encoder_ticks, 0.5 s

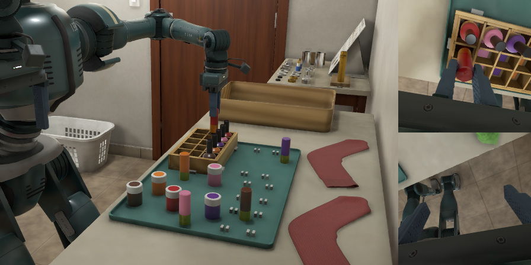R joints 118 76 -89 128 -67 107 -124, 310 -301 270, 0 0 -100, 0 -100 0, 110. L joints 81 93 -83 121 -91 88 37, 325 417 118, 0 0 -100, 16 -99 0, 23. Torso joints 382. Base. Camera 886 -786 520, -43 84 -33, 89 46 2
3388,2911,1033,3502,1286,3268,632,110,2966,3112,1101,3429,1016,3047,2473,23,382,0,0,2048

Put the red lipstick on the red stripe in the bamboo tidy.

3388,2912,1033,3502,1286,3268,631,110,2918,3103,1065,3421,973,2973,2478,17,382,0,0,2048
